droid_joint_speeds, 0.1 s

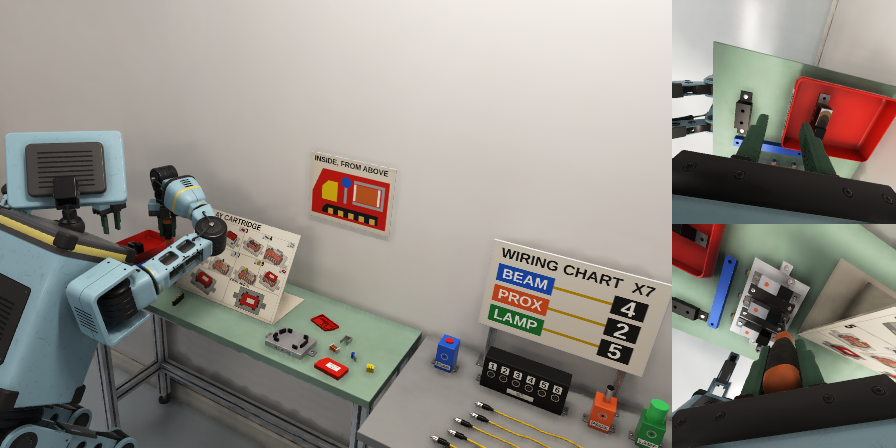R joints 133 11 -72 87 -79 110 -140, 480 -9 186, 0 0 -100, 64 -76 0, 29. L joints 135 55 -83 112 104 -103 -31, 464 269 132, 0 0 -100, 100 0 0, 40. Torso joints 337. Base. Camera -694 -1318 979, 81 44 -40, 50 -86 6

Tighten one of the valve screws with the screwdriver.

[0.05, 0.02, -0.11, 0.00, 0.06, -0.10, 2.13, 1.00, -0.01, -0.01, 0.00, -0.01, 0.00, 0.00, 0.00, 0.64, 0.001, 0.000, 0.000, 0.00]
